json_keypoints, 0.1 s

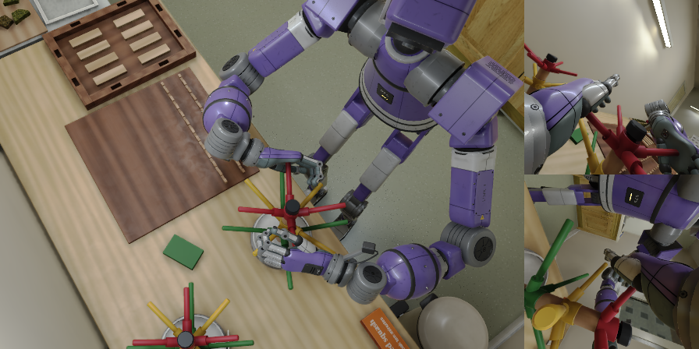R 417 52 213, 19 91 -38, -98 21 0, 0, tips 64 95 79, 23 80 105, 4 84 111, -13 78 106. L 518 72 242, -22 -95 -23, -90 29 -31, 0, tips 65 -96 80, 23 -81 105, 5 -84 111, -13 -78 106. Base. Camera 817 237 1266, -32 -25 -92, -72 69 6
{"right": {"points": [394.4, -56.8, 258.3, 427.2, 50.0, 213.2, 407.7, 54.1, 213.3], "thumb": [64.0, 95.4, 79.4], "index": [23.0, 80.2, 104.8], "middle": [4.5, 84.0, 111.0], "ring": [-13.2, 78.5, 105.9]}, "left": {"points": [544.4, 185.1, 270.5, 508.5, 74.5, 239.2, 526.6, 68.7, 245.5], "thumb": [64.5, -95.6, 79.7], "index": [23.1, -80.7, 104.6], "middle": [4.5, -84.0, 110.7], "ring": [-13.3, -78.3, 105.6]}, "base": [0.0, 0.0, 0.000]}

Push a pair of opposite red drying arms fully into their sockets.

{"right": {"points": [404.5, -43.8, 250.9, 436.1, 63.0, 205.0, 416.6, 67.0, 205.3], "thumb": [64.2, 96.3, 79.3], "index": [22.6, 80.2, 105.2], "middle": [4.4, 84.7, 111.7], "ring": [-13.2, 78.2, 105.9]}, "left": {"points": [535.6, 172.2, 262.7, 499.4, 61.5, 232.4, 517.5, 55.7, 238.6], "thumb": [64.4, -95.6, 79.1], "index": [23.5, -80.5, 104.6], "middle": [4.5, -84.8, 111.3], "ring": [-13.5, -78.1, 106.1]}}
